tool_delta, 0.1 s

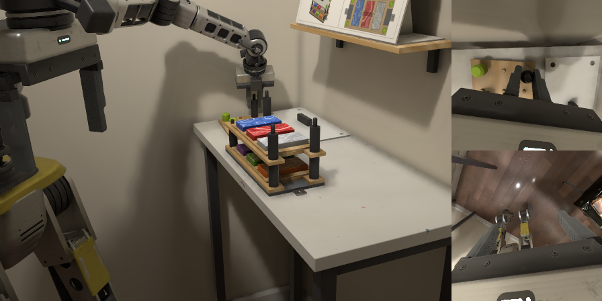R -186 170 488, 0 100 0, -37 0 -93, 110. L 67 413 1427, -2 94 34, 100 0 7, 21. Base. Camera 465, -2 37 93, 100 5 0

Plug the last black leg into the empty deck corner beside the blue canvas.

L503500489500500500492 B500500500
